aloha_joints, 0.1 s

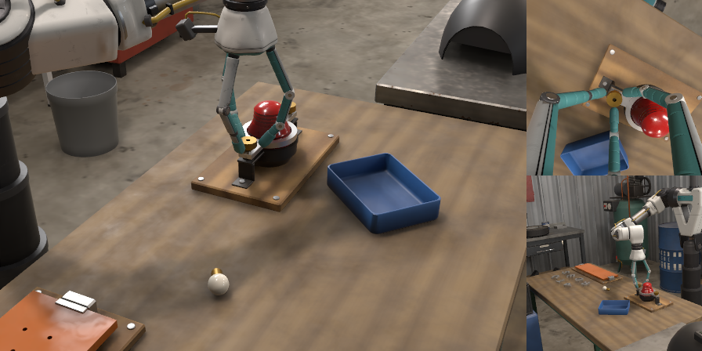R joints 59 17 -67 86 -121 100 157, 493 42 80, 0 0 -100, 11 99 0, 30, tips 0 -21 199, 19 11 199, -19 11 199. Torso joints 473. Camera 892 -820 577, -34 79 -51, 92 39 -1
[1.037, 0.289, -1.172, 1.501, -2.109, 1.737, 2.741, 0.17, 0.000, -0.021, 0.199, 0.019, 0.011, 0.199, -0.019, 0.011, 0.199, 0.473]

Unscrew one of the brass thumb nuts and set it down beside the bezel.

[1.036, 0.289, -1.172, 1.501, -2.110, 1.737, 2.747, 0.17, 0.000, -0.021, 0.199, 0.018, 0.011, 0.199, -0.018, 0.011, 0.199, 0.473]
